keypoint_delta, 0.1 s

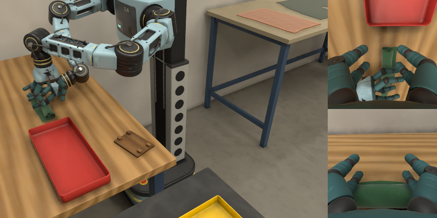R -535 636 1056, -82 21 -53, -54 0 84, 80, tips 19 -48 131, 19 48 131, -19 49 131, -19 -48 131. L -413 583 962, 0 100 0, -84 0 -54, 51, tips 19 34 131, 19 -33 131, -19 -33 131, -19 34 131. Base. Camera 685, 0 55 84, 100 0 0

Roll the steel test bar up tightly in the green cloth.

R457509474503499495497499503t500499500i500500500m500499500r500499500 L499501499496499498504499503t500500500i500500500m500500500r500500500 B500500500
